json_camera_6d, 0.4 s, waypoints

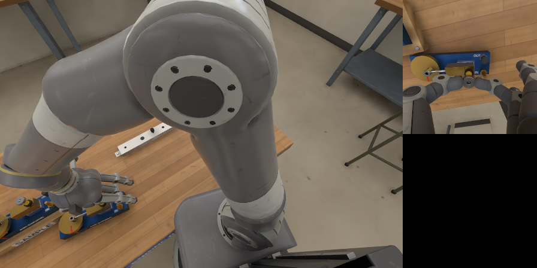R -310 205 602, 0 53 85, 94 -29 18, 17, tips 0 -23 158, 30 95 176, 0 17 159, -30 96 176. Base. Camera 720, 0 -53 -85
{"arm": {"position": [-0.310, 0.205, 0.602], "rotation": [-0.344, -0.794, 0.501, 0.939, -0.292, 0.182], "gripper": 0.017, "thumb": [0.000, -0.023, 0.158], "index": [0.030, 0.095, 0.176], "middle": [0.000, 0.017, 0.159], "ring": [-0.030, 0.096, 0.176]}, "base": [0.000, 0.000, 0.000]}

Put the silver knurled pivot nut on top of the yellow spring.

{"arm": {"position": [-0.311, 0.206, 0.604], "rotation": [-0.355, -0.790, 0.499, 0.935, -0.301, 0.188], "gripper": 0.003, "thumb": [0.000, -0.021, 0.157], "index": [0.030, 0.095, 0.176], "middle": [0.000, 0.013, 0.158], "ring": [-0.030, 0.095, 0.176]}, "base": [0.000, 0.000, 0.000]}
